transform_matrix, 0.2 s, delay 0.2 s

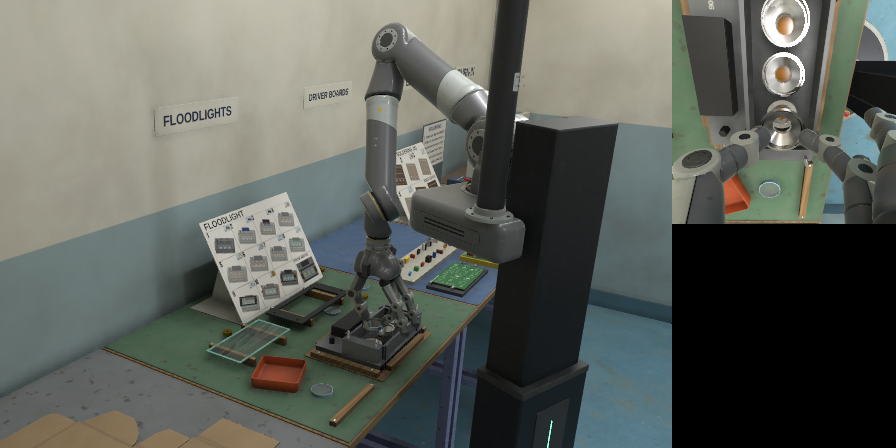R 276 135 120, -2 0 -100, -92 -39 2, 31, tips 0 -27 176, 30 95 176, 0 27 179, -30 94 176. Base. Camera -852 1114 830, 76 -57 -31, -59 -81 4
matrix: 0.394 -0.919 -0.024 0.276 -0.919 -0.394 0.001 0.135 -0.010 0.022 -1.000 0.120; gripper: 0.031; thumb: 0.000 -0.027 0.176; index: 0.030 0.095 0.176; middle: 0.000 0.027 0.179; ring: -0.030 0.094 0.176
base: 0.000 0.000 0.000

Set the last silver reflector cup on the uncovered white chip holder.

matrix: 0.400 -0.911 -0.104 0.277 -0.916 -0.400 -0.022 0.135 -0.021 0.104 -0.994 0.092; gripper: 0.016; thumb: 0.000 -0.019 0.173; middle: 0.000 0.013 0.174
